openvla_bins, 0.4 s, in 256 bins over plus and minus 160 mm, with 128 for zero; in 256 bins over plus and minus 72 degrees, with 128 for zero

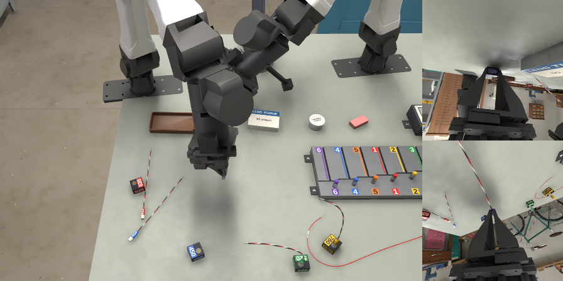R 23 54 733, 13 89 44, 98 -4 -21, 6. L 43 -97 929, -68 49 55, 6 78 -62, 24. Camera 692, -1 -61 -79

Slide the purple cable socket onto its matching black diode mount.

133 80 94 149 181 122 0 140 131 64 112 118 130 47
